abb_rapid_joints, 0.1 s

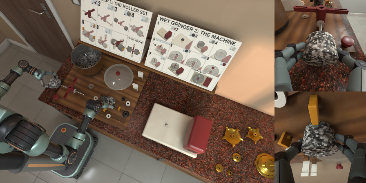R joints -11 15 105 6 -64 -72, 473 -330 44, 49 -11 -87, 21 98 0, 68, tips 0 -45 145, 12 40 143, -12 40 143. L joints 3 14 78 74 -86 -8, 434 134 64, 3 -86 -50, -100 -4 0, 68, tips 0 44 145, 12 -40 142, -12 -42 143. Torso joints 780. Base. Camera 165 -695 1300, 35 16 -92, 41 -91 0
T_ROB_R: MoveAbsJ [-11.0,14.5,104.7,5.6,-64.3,-72.3], vmax, fine, tool0;
T_ROB_R: g_MoveTo 68.0;
T_ROB_R: Set_thumb [0.0,-44.8,145.3];
T_ROB_R: Set_index [11.5,40.5,143.0];
T_ROB_R: Set_middle [-11.5,40.1,142.9];
T_ROB_L: MoveAbsJ [3.2,13.7,77.7,73.9,-86.1,-8.3], vmax, fine, tool0;
T_ROB_L: g_MoveTo 67.7;
T_ROB_L: Set_thumb [0.0,43.7,144.6];
T_ROB_L: Set_index [11.5,-40.5,142.3];
T_ROB_L: Set_middle [-11.5,-41.7,142.8];
Set_torso [779.6];
Set_base [0.0,0.0,0.0];

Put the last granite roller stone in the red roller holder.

T_ROB_R: MoveAbsJ [-11.2,14.8,104.9,5.8,-64.2,-72.1], vmax, fine, tool0;
T_ROB_R: g_MoveTo 52.8;
T_ROB_R: Set_thumb [0.0,-10.1,137.3];
T_ROB_R: Set_index [11.5,15.4,135.0];
T_ROB_R: Set_middle [-11.5,16.1,133.9];
T_ROB_L: MoveAbsJ [3.1,13.8,78.1,74.0,-86.2,-8.1], vmax, fine, tool0;
T_ROB_L: g_MoveTo 53.1;
T_ROB_L: Set_thumb [0.0,10.1,136.6];
T_ROB_L: Set_index [11.5,-16.6,137.6];
T_ROB_L: Set_middle [-11.5,-16.8,138.1];
Set_base [0.0,0.1,0.0];
